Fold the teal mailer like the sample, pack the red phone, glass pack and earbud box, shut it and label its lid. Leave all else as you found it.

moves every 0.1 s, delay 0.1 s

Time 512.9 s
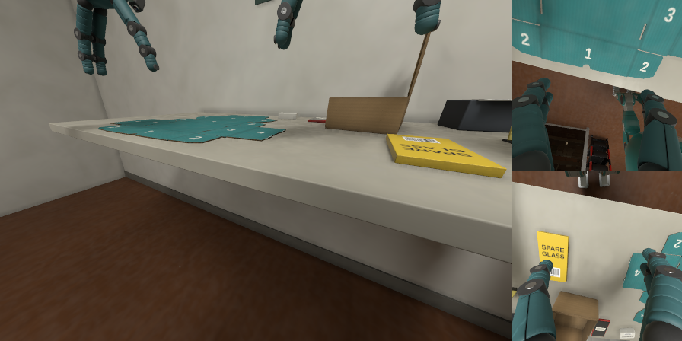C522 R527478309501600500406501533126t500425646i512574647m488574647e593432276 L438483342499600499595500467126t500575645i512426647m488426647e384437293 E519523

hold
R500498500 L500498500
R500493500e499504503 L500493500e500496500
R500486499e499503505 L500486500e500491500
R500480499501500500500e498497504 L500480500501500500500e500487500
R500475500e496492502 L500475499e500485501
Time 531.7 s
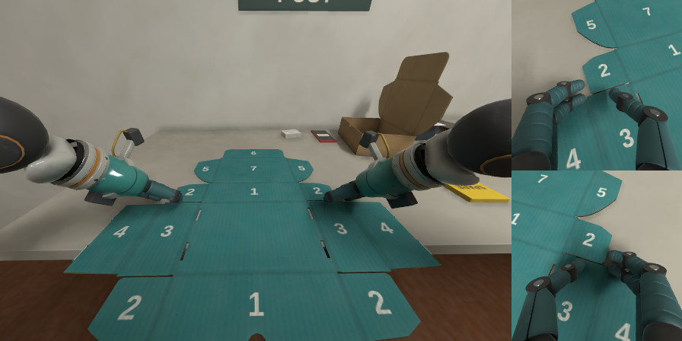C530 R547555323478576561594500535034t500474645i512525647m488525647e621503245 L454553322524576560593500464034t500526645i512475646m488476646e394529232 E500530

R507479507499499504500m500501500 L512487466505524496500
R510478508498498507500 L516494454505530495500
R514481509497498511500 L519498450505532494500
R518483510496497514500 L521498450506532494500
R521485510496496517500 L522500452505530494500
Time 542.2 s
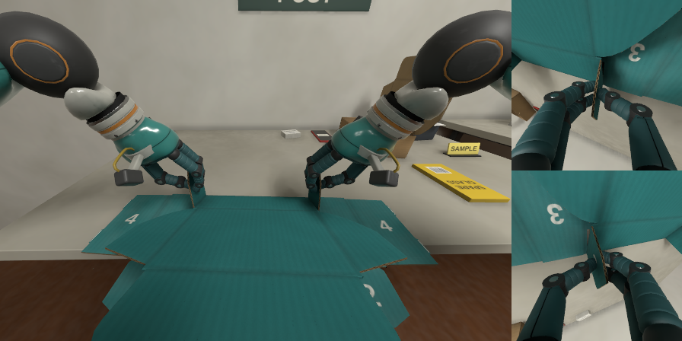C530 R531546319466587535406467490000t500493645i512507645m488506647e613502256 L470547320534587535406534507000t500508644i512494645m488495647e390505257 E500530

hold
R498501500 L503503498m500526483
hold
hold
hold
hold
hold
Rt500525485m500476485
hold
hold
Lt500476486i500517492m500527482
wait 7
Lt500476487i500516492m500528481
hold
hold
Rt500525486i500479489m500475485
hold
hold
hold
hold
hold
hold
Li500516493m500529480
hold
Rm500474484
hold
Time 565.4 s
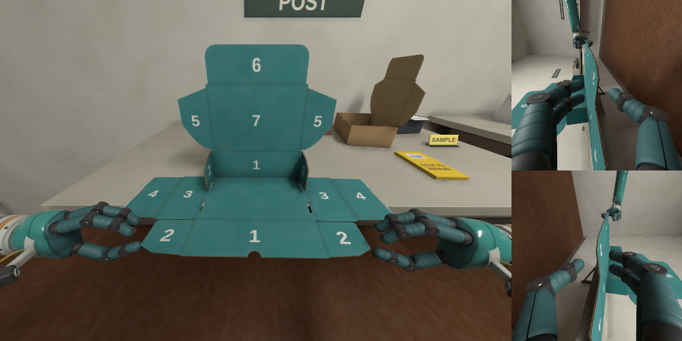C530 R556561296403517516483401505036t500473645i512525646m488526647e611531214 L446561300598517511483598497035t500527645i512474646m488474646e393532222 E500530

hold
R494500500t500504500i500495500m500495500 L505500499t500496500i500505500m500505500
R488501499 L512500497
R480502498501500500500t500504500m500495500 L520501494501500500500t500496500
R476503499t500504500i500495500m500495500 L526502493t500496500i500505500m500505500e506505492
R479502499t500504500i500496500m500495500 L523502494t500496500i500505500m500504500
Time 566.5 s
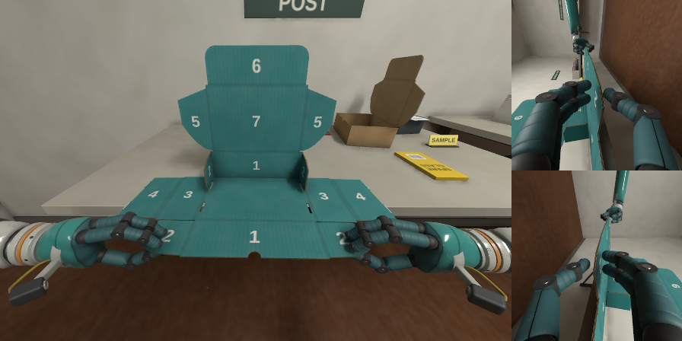C530 R544562295403517516483402504015t500482645i512515646m488515647e607534213 L458562297598518511483598497016t500518645i512485646m488485646e397536218 E500530

Rt500504500i500495500m500495500 Lt500496500i500505500
Rt500504500i500495500m500495500 Lt500496500i500505500m500505500
Rt500504500i500495500m500494500 Lt500496500i500505500m500505500
Rt500504500i500495500m500494499 Lt500496500i500505500m500505500
Rt500504500i500496500m500498499 Lt500496500i500504500m500505500
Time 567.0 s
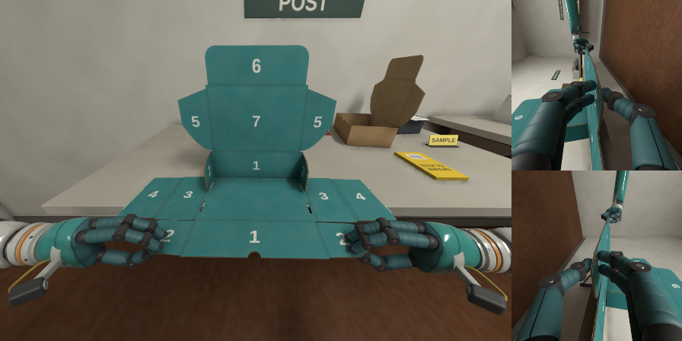C530 R544562295403517516483402504003t500488645i512508647m488508647e607534213 L458562297598518511483598497004t500512645i512492647m488491647e397535218 E500530

Rt500506497i500495497m500494497 Lt500495498i500504498m500504498
Rt500516491i500488493m500486493 Lt500485492i500512494m500511494
R500500501 L500500502t500485492m500511494
R500500505t500505499i500496499m500496499 L498500507t500496498i500503499m500503499
R500500508501500499500t500498501i500502501m500502500 L496501512501500500500t500502501i500498501m500499501
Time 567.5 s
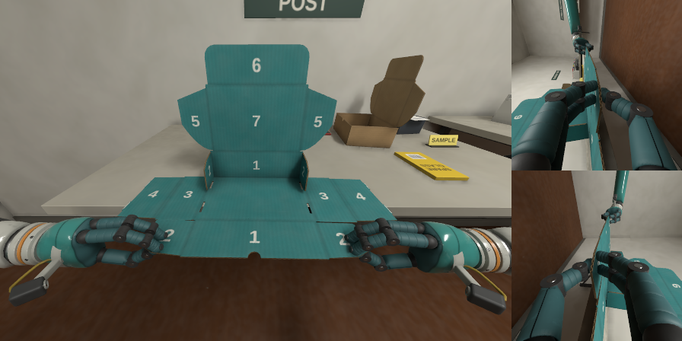C530 R544562295403517516483401504000t500491644i512506646m488506646e607534213 L458562297598517511483598497000t500509645i512494646m488494646e397536218 E500530

Rt500496501i500503501m500503500 L496501509t500504501i500497501m500497501
R501500502t500495500i500504500m500504500 Lt500504500i500496500m500496500
Rt500495500i500504500m500505500 Lt500505500i500495500m500495500
Rt500496500i500507500m500507500 Li500492500m500493500
Rt500501500i500503500m500502500 Lt500501500i500497500m500498500
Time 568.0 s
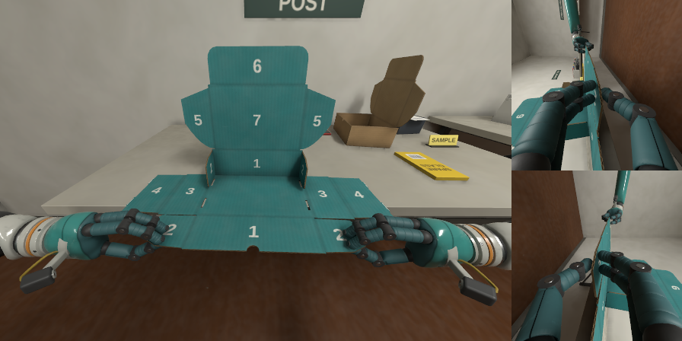C530 R544562297403518516482402503008t500485646i512510647m488511647e606534215 L457562300598517511483598498007t500514645i512490647m488490647e397535222 E500530

Rt500505500i500494500m500495500 Lt500495500i500506500m500506500
Ri500494500m500495500 Li500506500m500506500
Rt500505500i500494500m500494500 Lt500495500i500506500m500506500
Rt500505500i500495500m500494500 Lt500495500i500505500m500505500
Rt500505500i500498499 Lt500497500
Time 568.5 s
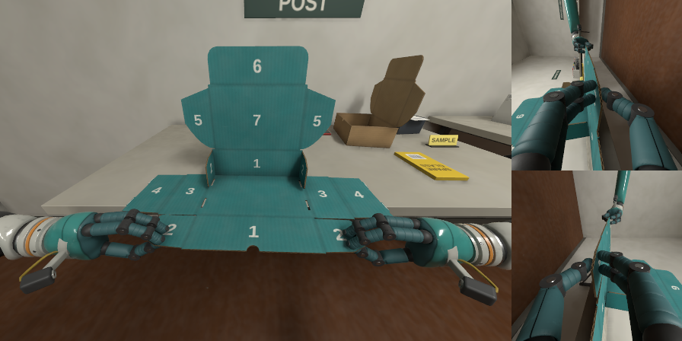C530 R544562297403518516482402503004t500488646i512509647m488510647e606534215 L457562300598517511483598498003t500512646i512491647m488491647e397535222 E500530

Rt500507497i500493497m500495498 Lt500489495i500509496m500509496
Rt500517490i500486492m500487493 Lt500479488i500517491m500517491
R499500500499500501500t500526483i500478488m500480488 L500500500499500500500t500472482i500522487m500522487
R500498501495500501500t500527482i500477487m500478487 L500498500495500499500
R501496501488500502500t500526483 L500496500488499498500t500472483i500522488m500523487
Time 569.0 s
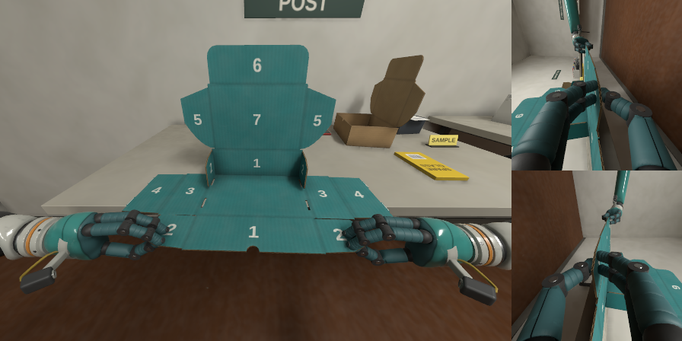C530 R544562297403517516483401503000t500492645i512506646m488507647e606534215 L457562300598517511483599498000t500509645i512495647m488494647e397535222 E500530

R501494501480500503500t500526484i500478488m500478488 L500494500480499498500t500473483
R502492501473501504500 L500491499473498496500
R502490502469502505500i500479489e510490511 L500490499468497495500
R501490503468502506500e509490511 L500491500467497495500
R501491504467503506500m500475487 L500491503467496495500i500519489m500525486
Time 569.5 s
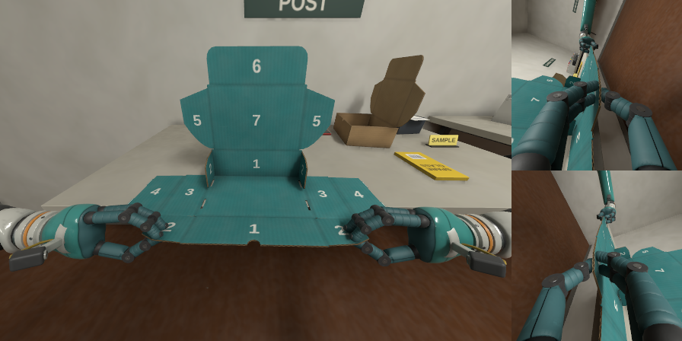C530 R544558298402516511490409541000t500492645i512505646m488508647e609531219 L457558300599515508490591459000t500509645i512496646m488493647e395533223 E500530

R500493505467504506500 L500492504467496495500e492493505
R500493506467506505500 L500492505467495495500e491493504
R500493506467507505500i500482490m500474486 L500493505467494495500e493494502
R499494506467508504500 L501494506467492496500e493494499
R499495507468509503500 L501495506467491497500i500518490m500528485e491494496
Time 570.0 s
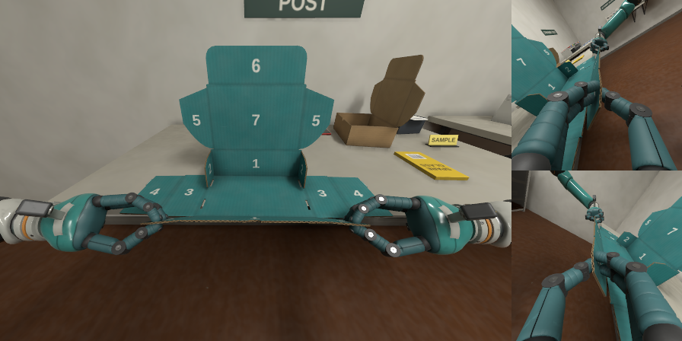C530 R544553301401511512505449586000t500492645i512504646m488509647e613528222 L458553302599511509503551414000t500509645i512497646m488491647e391530225 E500530

R498496507467510503500 L501497506467490497500e489493496
R498497507467510502500 L501497507467490498500
R498497508467509501500i500483491m500472485 L501497508467491499500
R497497510466509499500 L502498509466492501500
R497497510466508498500e514477516 L502498509466493502500
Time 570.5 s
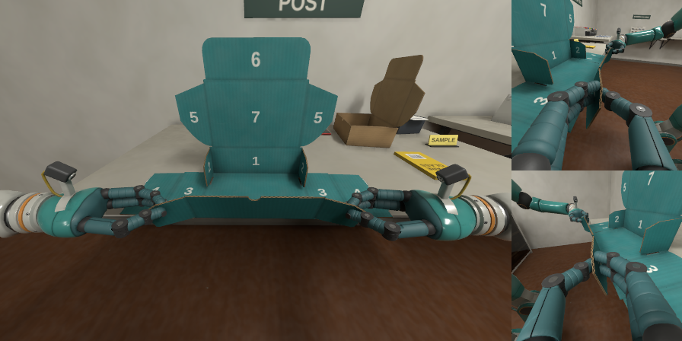C530 R544550305403515521522506597000t500492645i512503645m488510647e618522222 L458550306597515520521494402000t500509645i512497646m488491647e385525224 E500530

R497497511466506498500e512475521 L502498510466494502500
R497499511466505498500e508476525 L502500510466496502500
R497501512466504497500e504477528 L502503511466497503500i500517491m500528484
R496501512467503497500e499479531 L503502512466497504500
R495501513468502497500t500524485i500480490m500474485 L505501513468498504500t500474484i500520489m500526485
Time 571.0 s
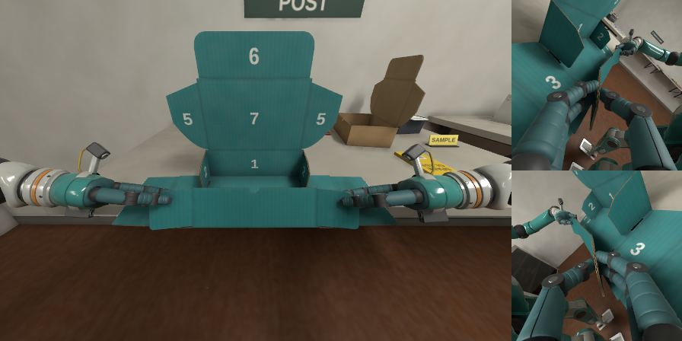C530 R544550311407531518534560572000t500493644i512505646m488508647e624510233 L458550312594531515532440427000t500508644i512495646m488493647e380514235 E500530

R495502510473501497500 L505501510473499503500
R495500507481501498500 L505500508481499502500
R495500504489500498500 L505500504489500501500t500475485
R495501501
hold
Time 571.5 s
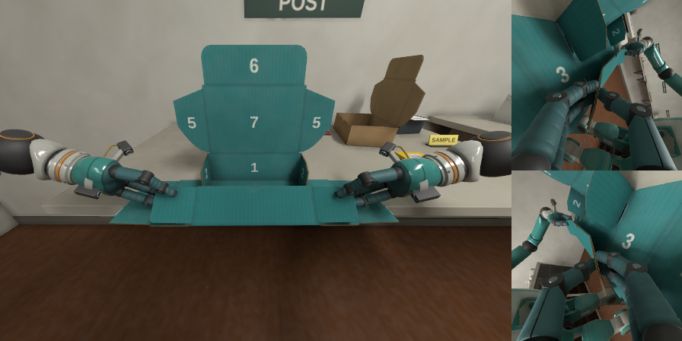C530 R544550315408540506538583541000t500493644i512505646m488509647e621504245 L459550317592540503538417458000t500507644i512496646m488492647e382508247 E500530

Rt500524486i500481490m500472484
Li500519490m500528484
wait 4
R496499499504496499500t500521488i500483492m500475486 L504499499504504501500t500478487i500517491m500525486
R496497498509492498500t500517491i500487494m500479488 L503497498509508502500t500482491i500513494m500522489
R497495497515486495500t500514494i500490496m500481490 L502494497515514505500t500485493i500511495m500519490
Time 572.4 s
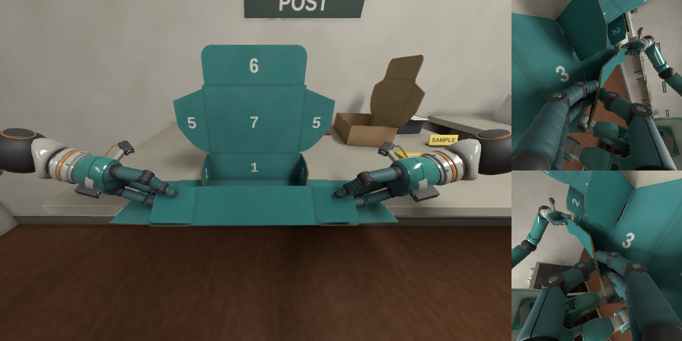C530 R544550315409541505539582543000t500493644i512505646m488509647e621503245 L459550317591541503538418456000t500507644i512496646m488492647e383507247 E500530

R498493496520480492500t500511495i500491496m500483491 L502493496520520508500t500488495i500510496m500518491
R498493495522477489500t500510496m500484492 L502493495522523511500t500489495i500509496m500516492e502485515
R498495495522475486500t500509496i500492497m500485492 L501495495523524513500t500490496i500509497e501481516
R498495495522475484500 L501496495522524516500t500490496i500508497m500515493e501480516
R498496495521476481500t500508497i500493498m500486493 L502497495521524519500t500491496i500507497m500514493
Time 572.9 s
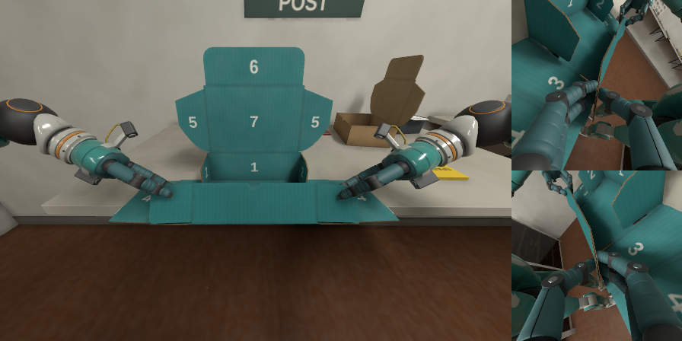C530 R544548313418556491529555578000t500492645i512506646m488508647e620498250 L458548314582556490527445421000t500509645i512495646m488493647e383501252 E500530

R497497495520478479500i500494498m500487494 L502497495520522522500i500506498
R497496495519479477500m500488494 L502496495519521523500m500512494
R497496496518480475500m500490495 L503496497518520525500t500490496
R496496498516480475500 L503497499517520526500
R495496500515479474500e483479524 L504497500515521526500
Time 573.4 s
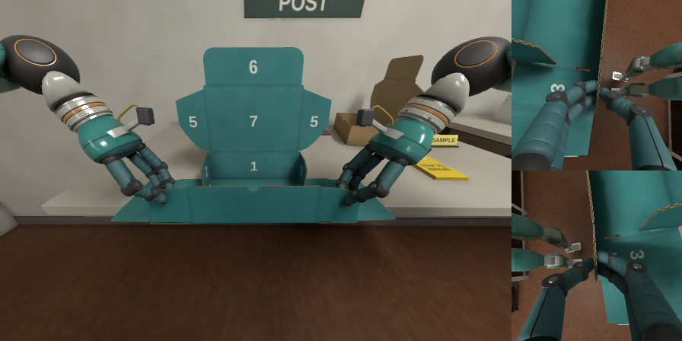C530 R543547310452587490505514599000t500490646i512506647m488506646e619487258 L459546312548587489503486401000t500510645i512495647m488494646e384490260 E500530

R495497502513477475500m500492496e478482526 L505497502513522525500t500490496m500510495
R494498505511475480500e477488522 L506498505511525520500
R493499507509471485500e479492518 L507498507509529514500m500509496
R492498509507467491500 L508498509507533509500
R491499509505465495500 L509500509505535506500
